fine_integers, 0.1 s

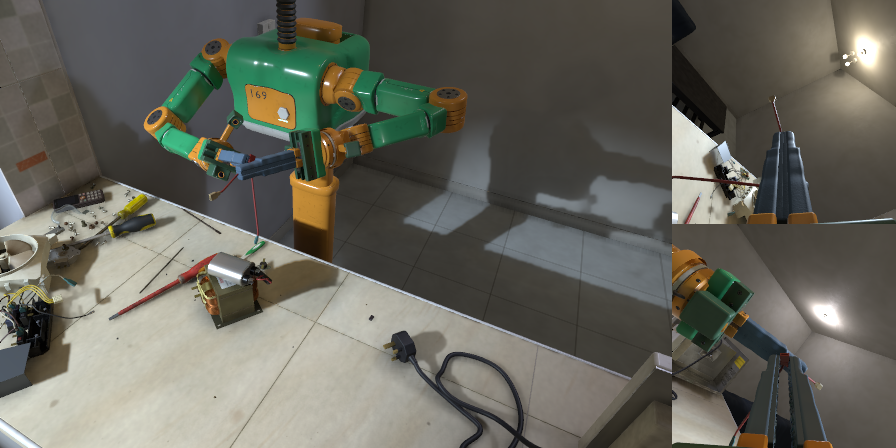R 432 158 309, 43 81 39, 60 -58 55, 9. L 475 184 321, 90 -42 6, -20 -29 94, 0. Camera 930 549 681, -71 -32 -63, -45 89 5
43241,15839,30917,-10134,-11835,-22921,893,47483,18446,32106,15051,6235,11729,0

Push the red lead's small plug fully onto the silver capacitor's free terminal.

43236,15817,30908,-10121,-11827,-22935,0,47510,18455,32115,15053,6232,11733,1818
